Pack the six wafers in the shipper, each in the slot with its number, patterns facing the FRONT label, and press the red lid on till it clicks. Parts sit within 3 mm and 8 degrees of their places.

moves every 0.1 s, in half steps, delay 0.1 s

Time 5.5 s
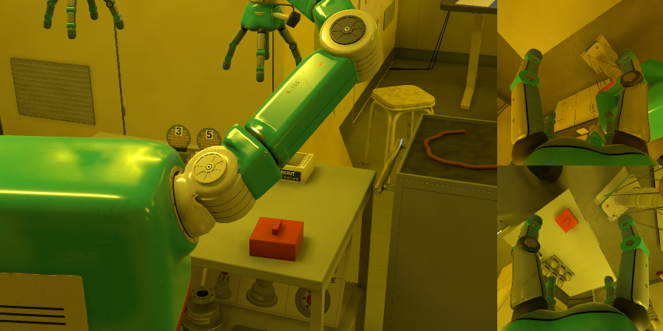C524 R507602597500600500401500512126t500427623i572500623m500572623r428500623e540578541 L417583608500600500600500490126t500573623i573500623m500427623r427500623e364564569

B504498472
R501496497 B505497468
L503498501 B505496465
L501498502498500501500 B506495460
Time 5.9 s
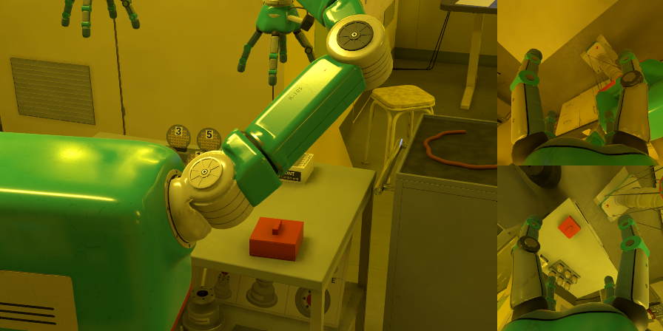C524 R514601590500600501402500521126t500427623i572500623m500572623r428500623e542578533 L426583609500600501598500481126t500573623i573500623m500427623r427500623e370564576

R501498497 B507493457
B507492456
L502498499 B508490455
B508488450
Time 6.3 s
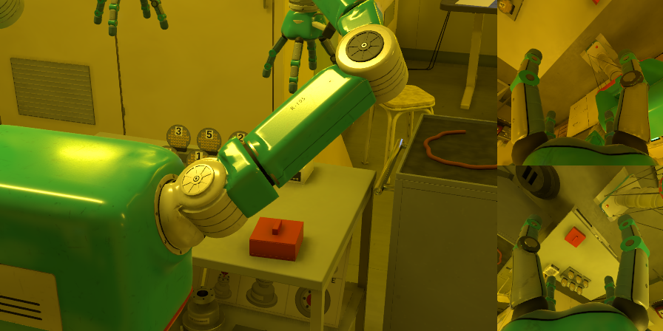C524 R526601578500600500407500536126t500427623i572500623m500572623r428500623e544578517 L441583610499600500594501466126t500573623i573500623m500427623r427500623e381564585

R501498499 B509486448
B509484446
B509482446
B510480445
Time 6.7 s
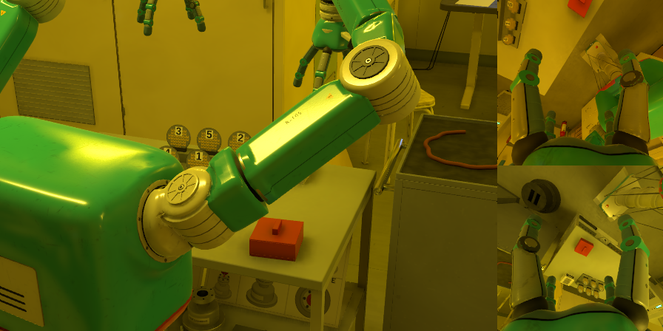C524 R538602559500600500416500554126t500427623i572500623m500572623r428500623e543578497 L462583608499600500585501448126t500573623i573500623m500427623r427500623e397564596

B512477444
R501498498 B513475444
R503498499 L503498499 B514473442
B515470441
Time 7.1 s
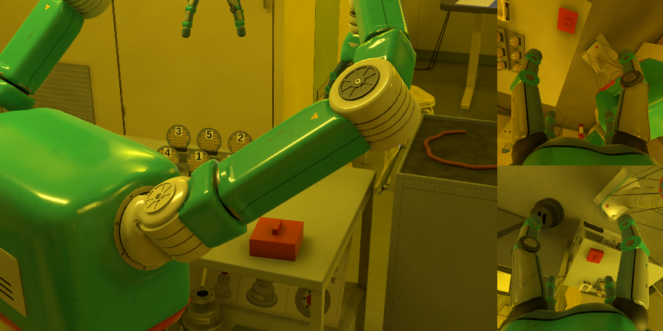C524 R547602535500600500431500572126t500427623i572500623m500572623r428500623e538578473 L484583600499600500571501429126t500573623i573500623m500427623r427500623e418564603

B517468440
B518466439
B518464436
B517463436
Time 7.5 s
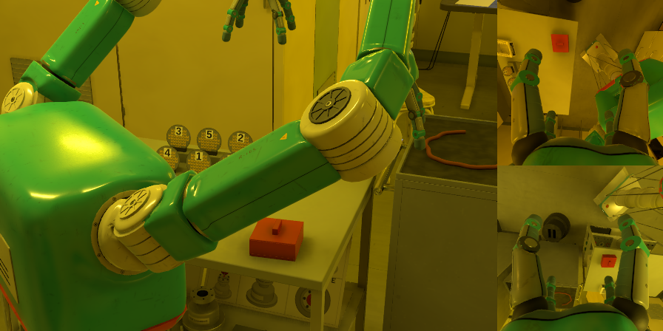C524 R551601509501600500451500587126t500427623i572500623m500572623r428500623e527578452 L506583588499600500551501414126t500573623i573500623m500427623r427500623e442564607

B517460437
B517457438
B516455437
B516453437
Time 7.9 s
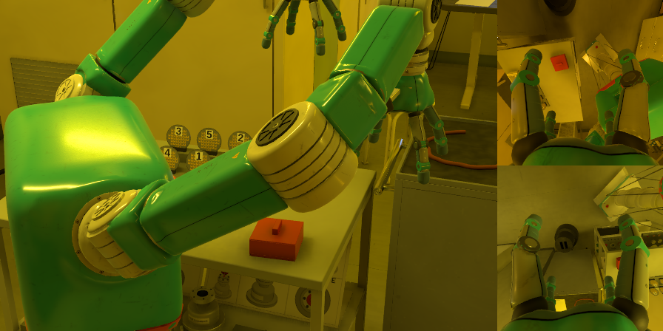C524 R550601483501600500474500597126t500427623i572500623m500572623r428500623e512578433 L526583570500600500528500404126t500573623i573500623m500427623r427500623e469564605

B516450439
B515447441
R501498498 B514445442
L499498498 B514443444
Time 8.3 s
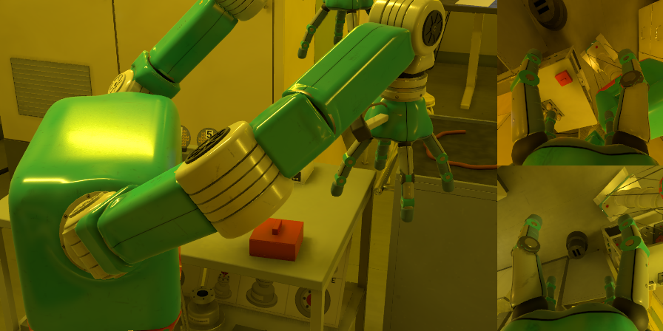C524 R542601459501600500499500600126t500427623i572500623m500572623r428500623e493578420 L541583549500600500503501400126t500573623i573500623m500427623r427500623e494564596

B513440447
B512438449
B511436452
B510433456
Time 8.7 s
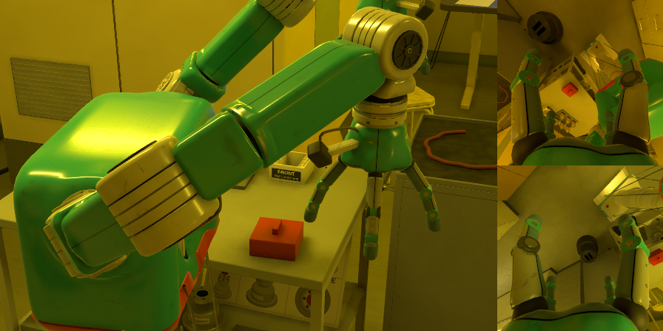C524 R531601438500600500521500598126t500427623i572500623m500572623r428500623e474578412 L550583527500600501481500402126t500573623i573500623m500427623r427500623e515564583

B509431459
B508429463
B508427467
B507425471
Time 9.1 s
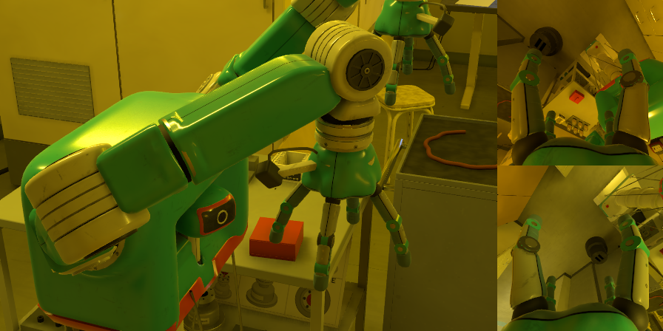C524 R520601424500600500539500592126t500427623i572500623m500572623r428500623e458578408 L554583508500600501463501407126t500573623i573500623m500427623r427500623e531564569

B505424474
R499498501 B505422479
B506420485
B506419489
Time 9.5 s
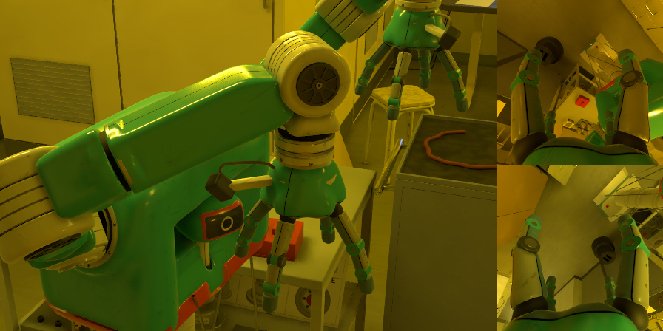C524 R509601415500600500551500586126t500427623i572500623m500572623r428500623e445578408 L554583493500600501451501413126t500573623i573500623m500427623r427500623e540564557

B507417494
B508417491
B510416500
B509415508
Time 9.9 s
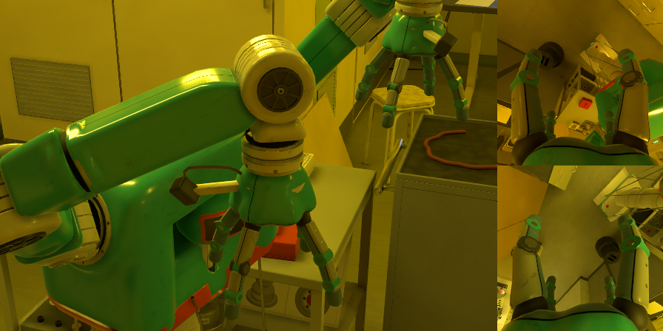C524 R501601411500600499558500582126t500427623i572500623m500572623r428500623e437578409 L553583486500600501444501417126t500573623i573500623m500427623r427500623e544564549

R502498501500498500500 B507415513
hold
hold
hold
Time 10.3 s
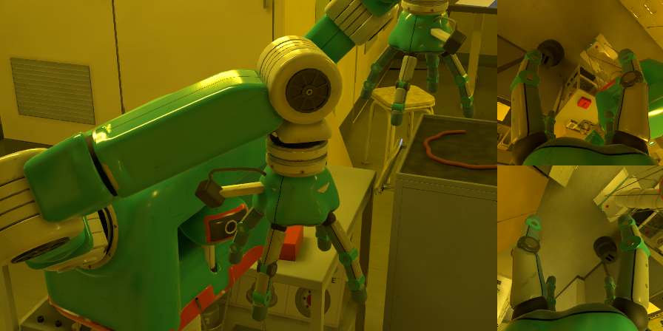C524 R509602413500600500552500585126t500427623i572500623m500572623r428500623e443578407 L556583490500600500449500414126t500573623i573500623m500427623r427500623e544564552

hold
R494498495
hold
hold
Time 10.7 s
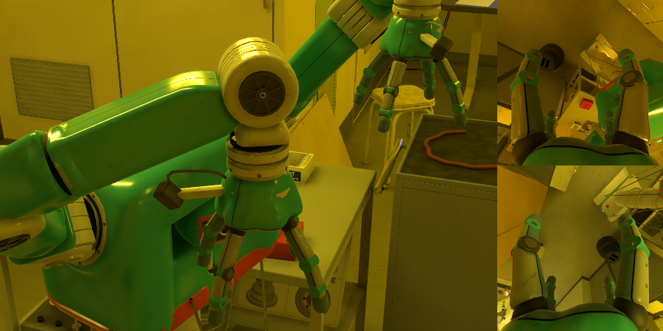C524 R498601409501600500559500581126t500427623i572500623m500572623r428500623e434578410 L552583483500600501442501419126t500573623i573500623m500427623r427500623e546564546

R505496508
hold
hold
R492498497 L492496497 B500500500
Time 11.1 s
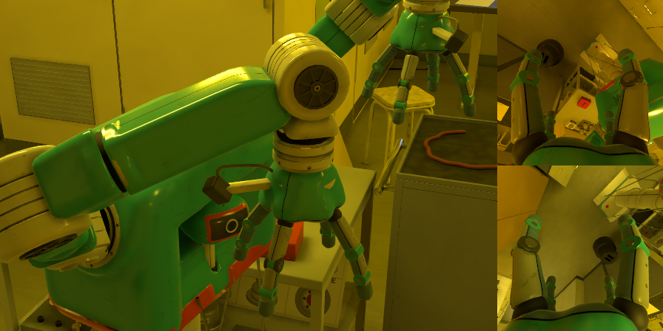C524 R508601414500600499552500585126t500427623i572500623m500572623r428500623e443578407 L556583491500600500449500414126t500573623i573500623m500427623r427500623e543564553

B495499511
B486499515
B478498515
B467502494
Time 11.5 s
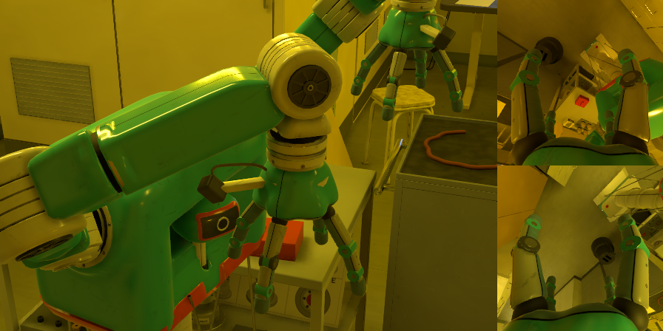C524 R507602417500600500550500587126t500427623i572500623m500572623r428500623e442578409 L552583496500600501451500413126t500573623i573500623m500427623r427500623e539564557

B457502496
L489494501 B448502500
B441502504
R498496506 B437502508
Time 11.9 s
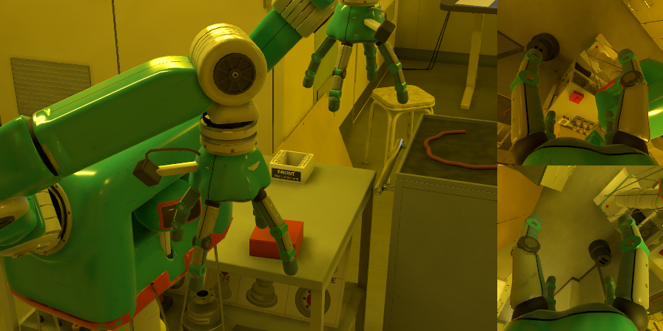C524 R488602427500600500550500587126t500427623i572500623m500572623r428500623e426578418 L533583506500600501451501413126t500573623i573500623m500427623r427500623e522564566

B435502511
B436501513
B438501515
B442502513
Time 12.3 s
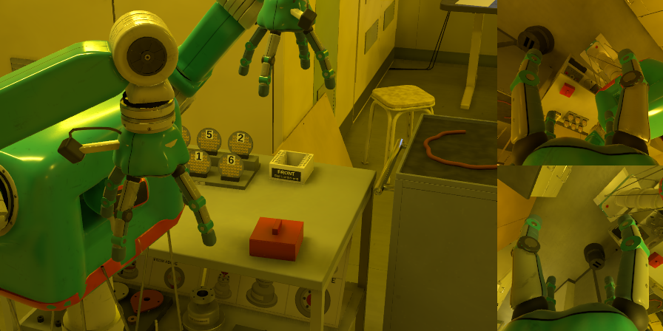C524 R466602442500600500548500588126t500427623i572500623m500572623r428500623e404578431 L509583521500600501453501412126t500573623i573500623m500427623r427500623e497564581

B449502513
B457502513
B467502512
B478502512
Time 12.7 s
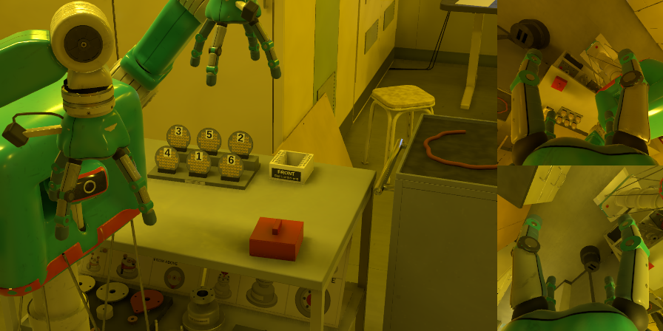C524 R448601453501600499547500588126t500427623i572500623m500572623r428500623e386578442 L491583532500600500454500411126t500573623i573500623m500427623r427500623e477564593

B489502512
B502502516
B517502527
R508500500 L508500500 B531503537
